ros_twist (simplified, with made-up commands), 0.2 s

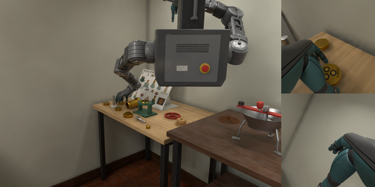R 517 15 694, 52 1 -85, 84 -19 51, 96, tips 15 -12 123, 21 106 124, 4 106 125, -13 107 122. L 691 407 21, 41 9 -91, 24 -97 1, 46, tips 15 -5 124, 15 -88 126, 6 -44 74, -10 -40 67. Base. Camera -1128 221 564, 97 1 -25, 1 -100 0

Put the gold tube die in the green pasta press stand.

right_twist: {linear: {x: 0.000, y: 0.000, z: 0.000}, angular: {x: 0.00, y: 0.00, z: 0.00}}
right_gripper: {position: 0.096}
right_thumb: {thumb_x: 0.000, thumb_y: 0.000, thumb_z: 0.000}
right_index: {index_x: 0.000, index_y: 0.000, index_z: 0.000}
right_middle: {middle_x: 0.000, middle_y: 0.000, middle_z: 0.000}
right_ring: {ring_x: 0.000, ring_y: 0.000, ring_z: 0.000}
left_twist: {linear: {x: 0.000, y: 0.000, z: 0.000}, angular: {x: 0.00, y: 0.00, z: 0.00}}
left_gripper: {position: 0.032}
left_thumb: {thumb_x: -0.001, thumb_y: -0.067, thumb_z: 0.005}
left_index: {index_x: 0.000, index_y: 0.055, index_z: 0.004}
left_middle: {middle_x: 0.000, middle_y: 0.000, middle_z: 0.000}
left_ring: {ring_x: 0.000, ring_y: 0.000, ring_z: 0.000}
cmd_vel: {linear: {x: 0.000, y: 0.000}, angular: {z: 0.00}}
